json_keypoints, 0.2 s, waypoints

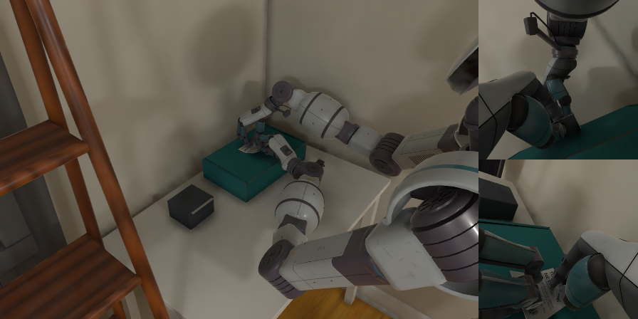R 888 -247 111, 7 6 -100, 72 69 9, 0, tips 17 50 151, 30 61 154, 5 64 154. L 813 -247 121, 85 -15 -50, -51 -4 -86, 0, tips 22 -51 152, 29 -67 153, 6 -68 152. Base. Camera 7 776 999, 55 -60 -58, -74 -67 -1
{"right": {"points": [879.4, -254.7, 230.0, 880.9, -254.2, 109.6, 895.2, -240.4, 111.5], "thumb": [16.5, 50.0, 151.2], "index": [30.0, 61.4, 153.7], "middle": [5.4, 63.5, 154.3]}, "left": {"points": [710.3, -229.1, 181.0, 807.6, -247.6, 112.4, 817.8, -246.8, 129.6], "thumb": [21.8, -51.2, 151.6], "index": [29.4, -67.1, 153.4], "middle": [5.8, -67.7, 151.5]}, "base": [0.0, 0.0, 0.000]}

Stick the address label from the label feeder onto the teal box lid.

{"right": {"points": [879.5, -254.8, 227.2, 880.9, -254.3, 106.8, 895.3, -240.5, 108.7], "thumb": [18.5, 69.0, 143.2], "index": [29.0, 48.4, 147.7], "middle": [6.4, 56.5, 150.3]}, "left": {"points": [710.4, -229.2, 180.9, 807.7, -247.7, 112.4, 817.9, -246.8, 129.6], "thumb": [23.7, -60.5, 148.5], "index": [29.8, -60.4, 151.2], "middle": [6.2, -62.4, 148.8]}}
